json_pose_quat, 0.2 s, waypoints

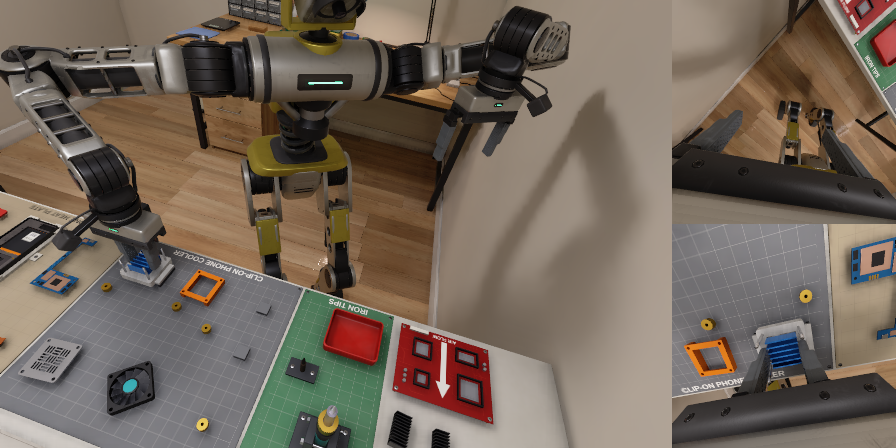R 274 -396 42, 0 0 -100, -56 -83 0, 39. L 319 231 260, 0 0 -100, -1 -100 0, 110. Base. Camera 741 -228 571, -64 31 -70, 32 94 13
{"right": {"position": [0.274, -0.396, 0.042], "rotation": [0.001, -0.956, 0.292, 0.001], "gripper": 0.039}, "left": {"position": [0.319, 0.231, 0.260], "rotation": [0.001, 1.000, -0.004, 0.000], "gripper": 0.110}, "base": [0.000, 0.000, 0.000]}

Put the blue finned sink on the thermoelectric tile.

{"right": {"position": [0.274, -0.396, 0.039], "gripper": 0.030}}
